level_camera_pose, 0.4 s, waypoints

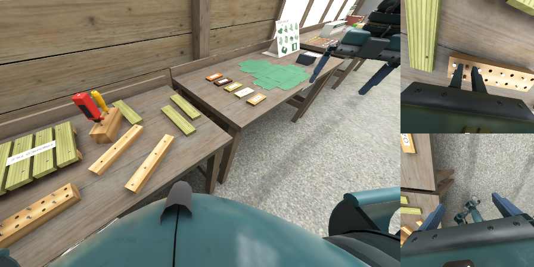R 392 183 364, -1 100 1, 84 1 -54, 110. L -586 435 45, 0 100 -1, 73 1 68, 20. Base. Camera 499, 0 73 68, 100 0 0
R598546341499600501584501446110 L354609261500600499573501568020 B500500500

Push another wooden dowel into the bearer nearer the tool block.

L354611261500600500573500568000
